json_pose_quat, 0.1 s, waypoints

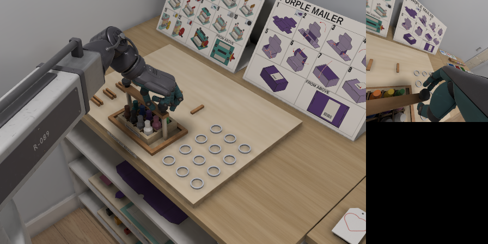R 531 373 148, 1 0 -100, 92 -39 1, 37, tips 14 21 122, 24 74 123, 7 72 122, -8 30 73, -17 31 64. Base. Camera 232 -449 868, 30 68 -67, 91 -42 -3
{"arm": {"position": [0.531, 0.373, 0.148], "rotation": [0.001, 0.834, 0.552, 0.004], "gripper": 0.037, "thumb": [0.014, 0.021, 0.122], "index": [0.024, 0.074, 0.123], "middle": [0.007, 0.072, 0.122], "ring": [-0.008, 0.030, 0.073], "little": [-0.017, 0.031, 0.064]}, "base": [0.000, 0.000, 0.000]}

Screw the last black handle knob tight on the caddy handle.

{"arm": {"position": [0.530, 0.373, 0.149], "rotation": [0.003, 0.685, 0.729, 0.007], "gripper": 0.035, "thumb": [0.015, 0.022, 0.122], "index": [0.024, 0.073, 0.123], "middle": [0.007, 0.073, 0.122], "ring": [-0.008, 0.031, 0.076], "little": [-0.017, 0.032, 0.070]}}
